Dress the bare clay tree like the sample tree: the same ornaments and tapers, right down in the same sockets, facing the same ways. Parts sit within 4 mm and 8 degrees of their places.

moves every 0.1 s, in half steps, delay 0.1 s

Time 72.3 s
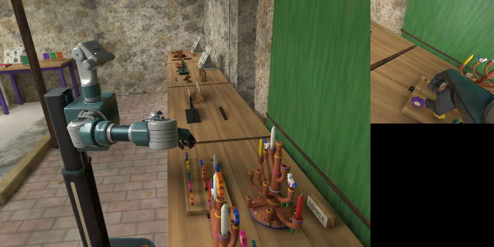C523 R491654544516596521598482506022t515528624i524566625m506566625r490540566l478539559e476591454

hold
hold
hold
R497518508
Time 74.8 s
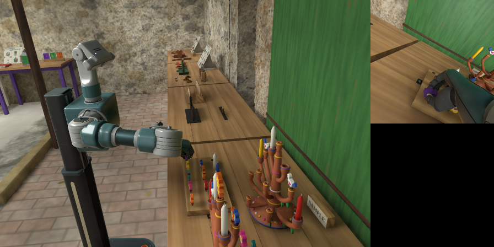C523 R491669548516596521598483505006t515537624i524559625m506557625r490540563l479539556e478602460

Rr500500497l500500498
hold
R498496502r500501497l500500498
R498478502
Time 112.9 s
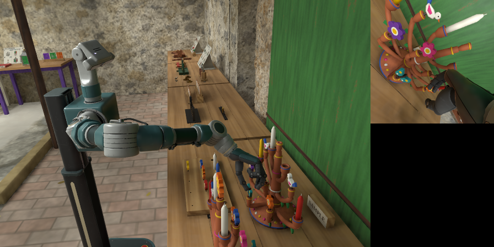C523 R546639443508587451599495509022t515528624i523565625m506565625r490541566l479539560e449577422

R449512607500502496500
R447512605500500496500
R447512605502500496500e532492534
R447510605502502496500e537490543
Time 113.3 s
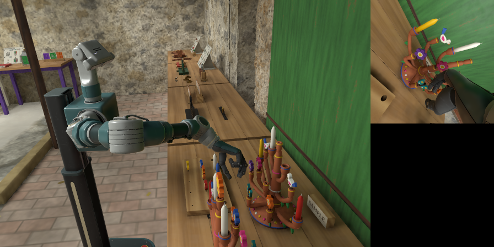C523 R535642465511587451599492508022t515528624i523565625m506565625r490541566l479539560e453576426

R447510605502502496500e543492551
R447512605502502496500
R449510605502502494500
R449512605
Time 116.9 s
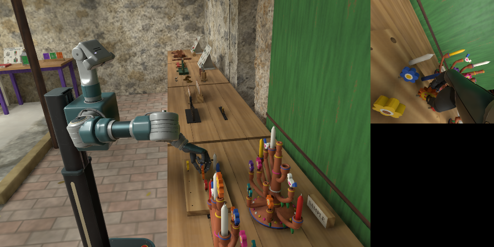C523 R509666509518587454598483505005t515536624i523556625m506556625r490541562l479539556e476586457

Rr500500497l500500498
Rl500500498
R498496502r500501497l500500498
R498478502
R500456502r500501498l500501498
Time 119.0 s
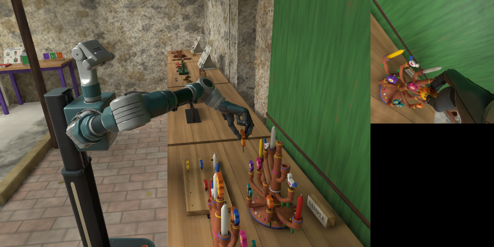C523 R547605472516587453599484505005t515536624i523556625m506556625r490542556l478542551e456563435

R555420450498500500500
R559426452
R571442463
R580462477
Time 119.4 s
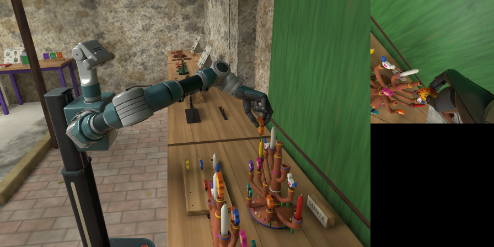C523 R560589461515587452599485505005t515536624i523556625m506556625r490542556l478542551e457560439

R569484493
R548500503t500515495r500501499
R524504504
R508502503
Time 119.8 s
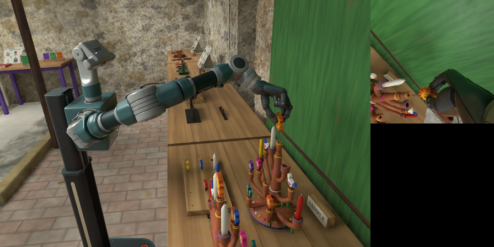C523 R574587459515587452599485505005t515536624i523556625m506556625r490543556l478542551e465562450

R500500502
R498500504
hold
hold
hold
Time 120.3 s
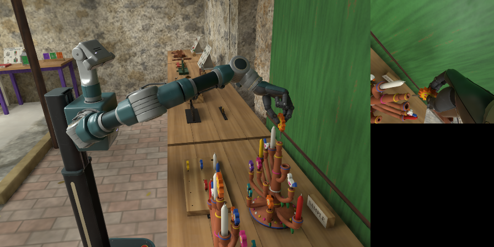C523 R574587459516586452599485505005t514536624i523556625m506556625r490543556l478542551e466563451

hold
R496498504
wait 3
R498504504498496506500
R500512506497494510500
R500518506497494508500
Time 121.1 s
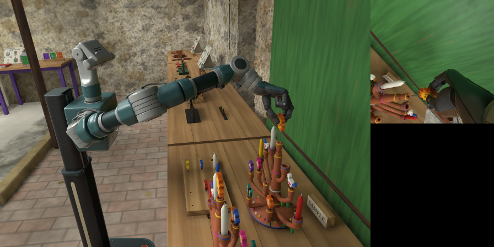C523 R574587459515586452599486506005t514536624i523556625m506556625r490543556l478542551e466563451

R500520504
R496520502
R496518502
R496510502
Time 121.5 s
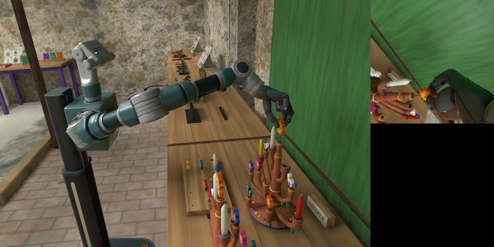C523 R575592460513586451599490509005t514536624i523556625m506556625r490543556l478542551e467565451

hold
hold
hold
R498504504
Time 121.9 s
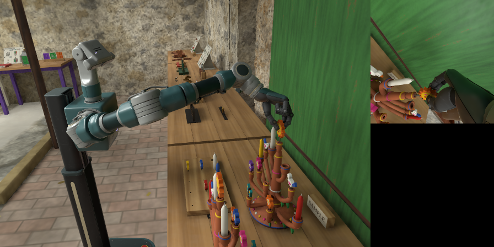C523 R574593460513586451599490509005t514536624i523556625m506556625r490543556l478542551e467565451

R498510504
R498516502
R498514502t500511496i500495498m500495497
R496508502t500504499i500498499m500498499
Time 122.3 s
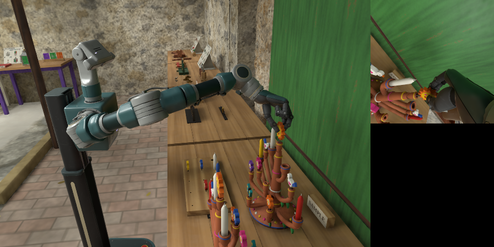C523 R575596460513586451599490509005t514536624i523556625m506556625r490543556l478542551e467566450

Rt500499500i500501500m500501500
Rt500499500i499502500m500501500
Rt500499500i499502500m500502500
Rt500498500i500502500m500502500
Rt500495500i500506500m500506500r500499501l500499501
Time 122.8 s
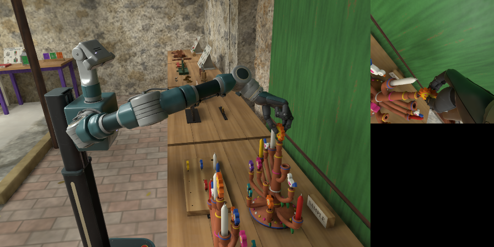C523 R574596460513586451599490509009t514534624i523558625m506558625r490543556l478542551e467566450

Ri501505500r500499502
Ri501504500r500498506l500499504
Rt501499500r500499504l501499504
Rm501501500l501499506
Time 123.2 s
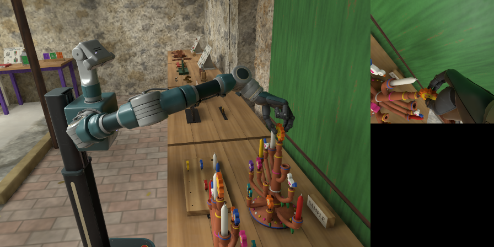C523 R574596460513586451599490509020t514529624i523563625m506564625r490541558l478540552e467566450

Rr500498503
Rr500498503l500499504
Rr500499503l500500502
hold
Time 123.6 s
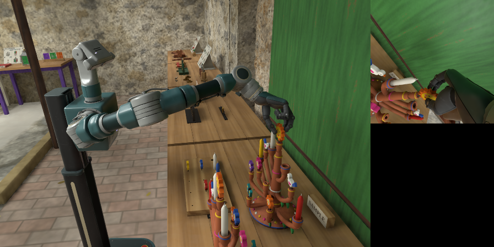C523 R574596460513586451599490509021t515529624i524564625m507565625r490539563l478539559e467566450

R498496504r500501502
R497480514
R497464522
R494452528
R492452528t500499500i500501500m500501500
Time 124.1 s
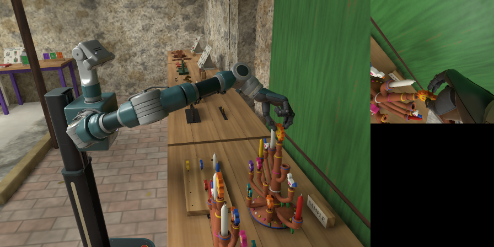C523 R575593462513586451599490509021t515529624i524564625m507565625r490540566l478539560e468565452

R484458531500500498500
R472474536502500498500
R455506549504500498500
R442540560506500498500
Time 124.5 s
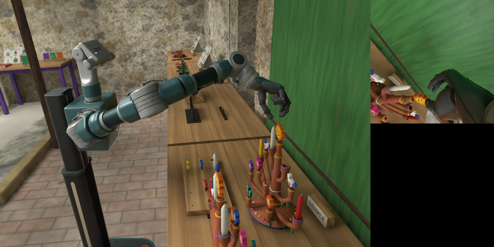C523 R572585468514587452599489509022t515528624i524565625m507566625r490540566l478539560e467561454

R437560566506500498500
R437562566506500498500e487500477
R437562566506500498500
R437562566506500498500
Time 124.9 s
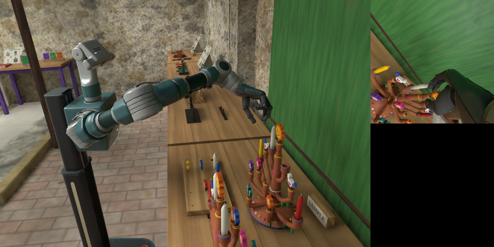C523 R560595480516588456599487508022t515528624i524565625m507566625r490540566l478539560e463560447

R437564566
R438564564504500500500
R437564566506500498500
R437562566506500498500
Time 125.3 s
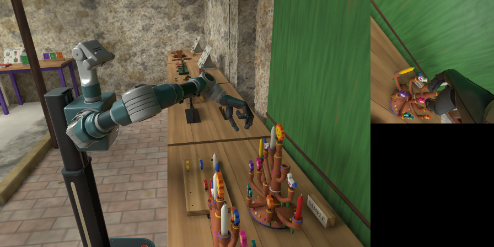C523 R547609494517589459599485508022t515528624i524565625m507566625r490540566l478539560e463561446

R437562566506500498500
R437562566506500498500
R437564566506500498500
R437562566
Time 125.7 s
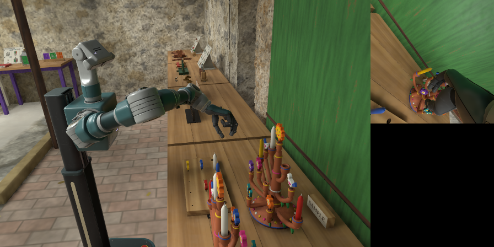C523 R534622507519591463598483507022t515528624i524565625m507566625r490540566l478539560e466564449

R437562566504500500500
R437562566506500498500
R438564564506500498500
R438564562506500498500
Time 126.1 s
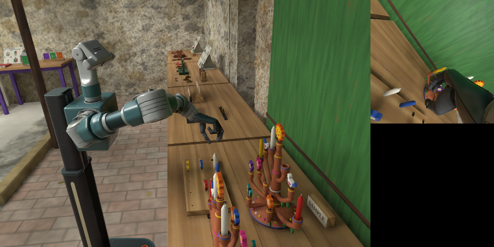C523 R522635520520592466598481507022t515528624i524565625m507566625r490540566l478539560e471568458

R442568558504500498500
R449570549504500498500
R466560530
R481542513
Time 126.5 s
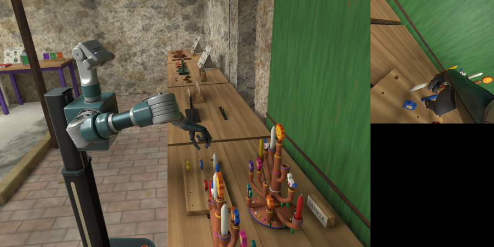C523 R510649532521593469598480506022t515528624i524565625m507566625r490540566l478539560e477575469

R492524501
R496512502
R498504502
hold
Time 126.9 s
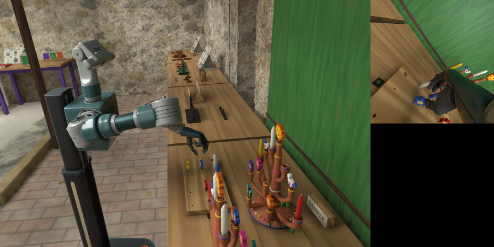C523 R508656533521593470598479506022t515528624i524565625m507566625r490540566l478539560e479579472

hold
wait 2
R500498500
hold
hold
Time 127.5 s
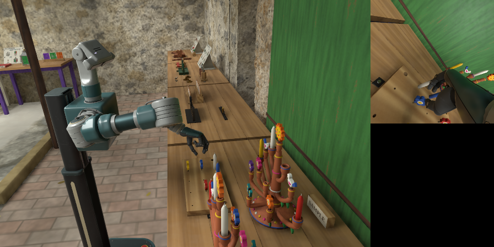C523 R508656533521593470598480506022t515528624i524565625m507566625r490540566l478539560e479579472

R498500502
hold
R498504502
R498518496
R501534488
R501546484
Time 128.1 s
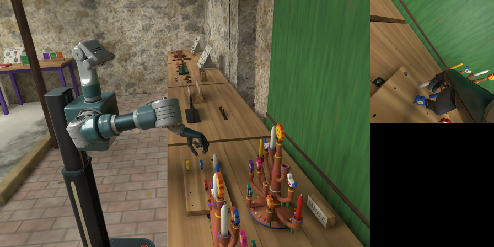C523 R508657533521593470598480506022t515528624i524565625m507566625r490540566l478539560e479580471

R501546486t500502500i500498500m500498500
R499542488t500504499i500499500m500498499
R499532490t500502500m500498500
R498518496t500504500i500499500m500498500
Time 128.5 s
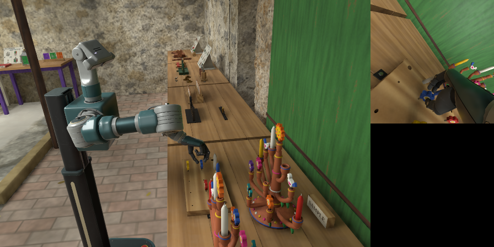C523 R508666529521593470598480506019t515530624i524564625m507564625r490540566l478539560e480585470

R498506500t501509498i499496499m499496499r500501498l501500498
Rt500499500i500499500m499500500r500500501l501500500
Rt500500501i500499501m500498501r500500501
Rt499500501i500498501m500497501
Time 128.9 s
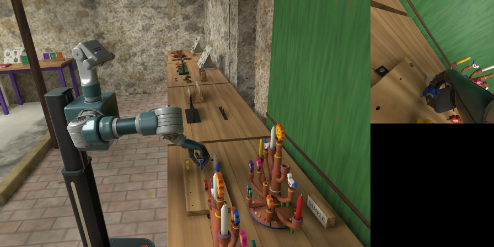C523 R508669529521593470598480506011t516535623i523561625m506561624r490540565l479539559e480587470

Rt500503500i500495500m500495500
Rt500505500i500494500m500494500
Rt500499500i500494500m500495500
Rt500504499i500498499m500499499
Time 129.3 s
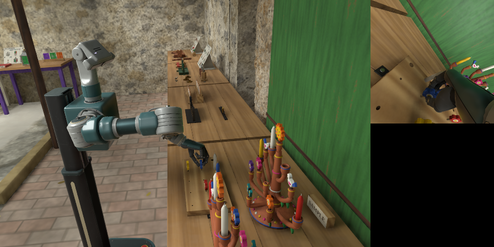C523 R508669529521593470598480506009t515534625i524558626m506558626r490540566l479539560e480587470

Rt501511496i499497498m500497497r500500498l500500498
Rt502518493i499496497m500495496r500500497
Rt502517494i499494498r500500497l501500497
Rt502515495i499493497m499493497r500500497
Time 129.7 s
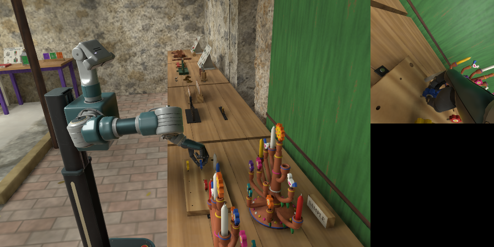C523 R508669529521593470598480506007t515536624i524558625m506558625r490540564l479539558e480587470

Rm499492497r500500497l501500498
Rr500500497l500500498
Ri498493498r500500497l500500498
R498496502
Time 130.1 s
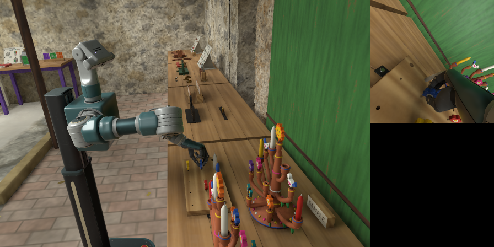C523 R508669529521593470598480506006t515536624i524557625m506557625r490540561l479539555e480587470

R498478502r500501497l500501498
R500458500
R505450490
R512450477r499501499l500501498
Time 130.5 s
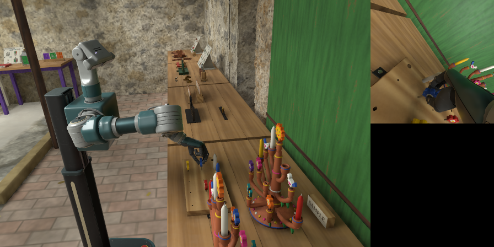C523 R508665529521593470598480506006t515536624i523558625m506557625r490541558l479540553e479584469

R523454451500502500500
R535456428
R540460414r500502499
R540458410498500498500
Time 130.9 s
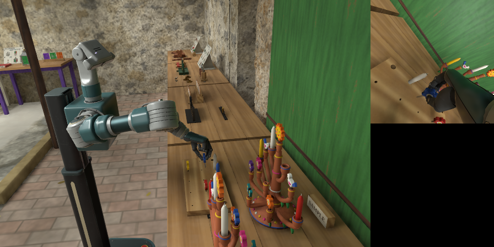C523 R513655519521593470598480505006t515536624i523558625m506557625r490541557l478541551e475577458

R540458412
R542458415
R544458413
R542458411
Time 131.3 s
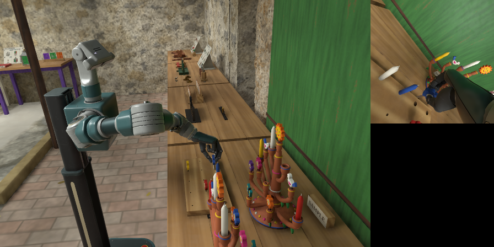C523 R522647500522593470598479505006t515536624i523558625m506557625r490543556l478541551e465572441

R542456413e448486444
R542456413
R542456413498500498500
R540458412
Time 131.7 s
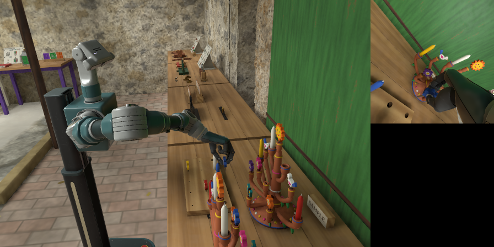C523 R531638481522593469598479505006t515536624i523558625m506557625r490543556l478541551e454569429

R540458412498502500500
R542456413
R546458415
R549460419498500498500e489520483
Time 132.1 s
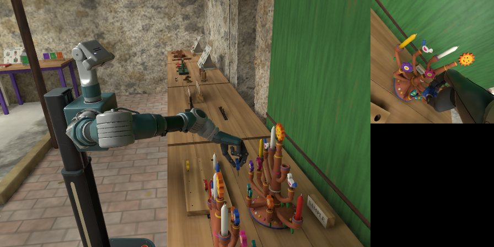C523 R541630463521592468598479505006t515536624i523558625m506557625r490543556l478541551e446570422

R562468438
R571480461
R565492486
R546504501
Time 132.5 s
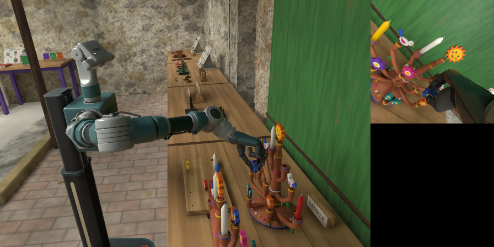C523 R554623449522592468598479505006t515536624i523558625m506557625r490543556l478541551e447572422

R524504506
R508502505
hold
hold
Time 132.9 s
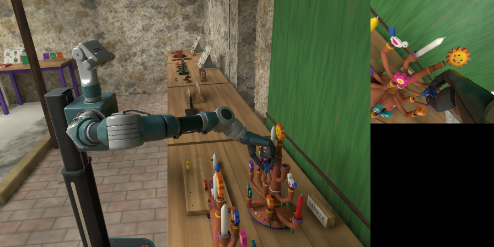C523 R561624448522592468598479505006t515536624i523558625m506557625r490543556l478541551e452573425

R504506506496494500500t501514495
R509512509492490501500
R508518507494492502500
R502520504
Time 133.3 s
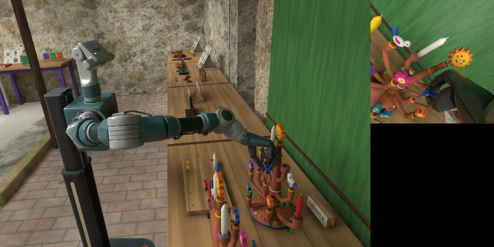C523 R562626449523591466597479509006t515536624i523558625m506557625r490543556l478541551e453573426

R498520502
R498520502
R498522500
hold
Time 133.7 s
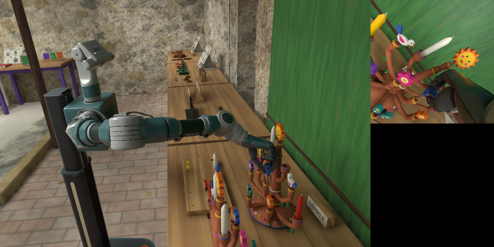C523 R562628449524591466597478510006t514536624i523558625m506557625r490543556l478541551e454575426

hold
R498504500
R498492502
R498488502
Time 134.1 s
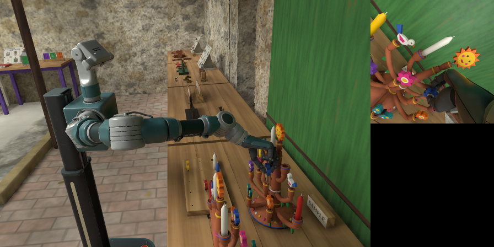C523 R562628449524591466597479510006t514537623i523558625m506557625r490543556l478541551e454575426

R498486502
R496486504
hold
R496496504
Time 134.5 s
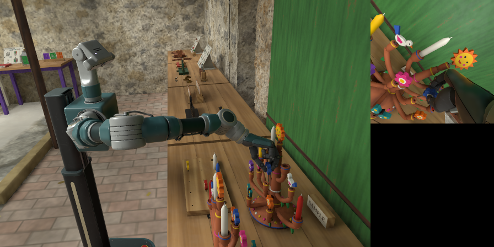C523 R563626449523591466597479510006t514537624i523558625m506557625r490543556l478541551e453574426

hold
hold
R490500501500494502500
R486502499500490504500
R488508499
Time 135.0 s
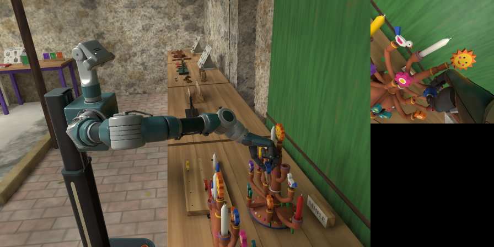C523 R562626449523591466597480512006t514537624i523558625m506557625r490543556l478541551e453574426

R494514502500498502500
R498520504
R498518504
R498510502
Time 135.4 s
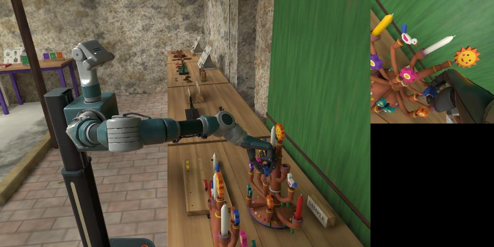C523 R561629449522592467597482515006t514537624i523558625m506557625r490543556l478541551e452575425

hold
hold
hold
R498506502
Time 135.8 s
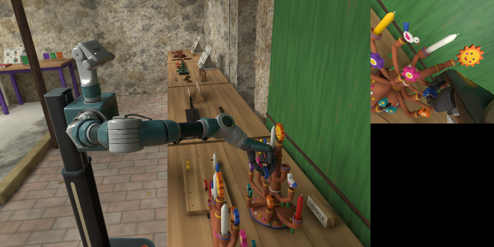C523 R561630449522592467597482515006t515537624i523558625m506557625r490543556l478541551e452575425

R498512502
R496516502
R496514504t502510497i499494498m500494497
Rt501503499i500498499m500498499
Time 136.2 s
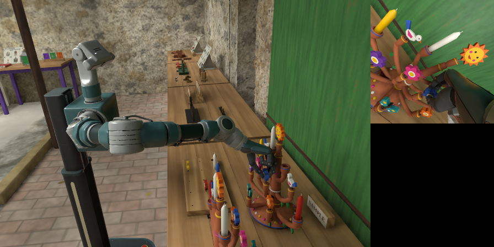C523 R561633449522592467597482515006t515537624i523558625m506557625r490543556l478541551e453576425

Rt500499500i500501500m500501500
Rt500499500i500501500m500501500
Rt500498500i500502500m500501500
R498502502t500497500i500502500m500502500
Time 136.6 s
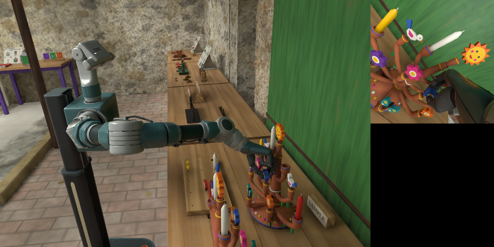C523 R561633449522592467597482515010t514535624i523560626m506560626r490543556l478541551e453577425

Ri500503500m500503500
Ri500502500
Rr500498502l500499501
Rt501499501r500497504l500499503
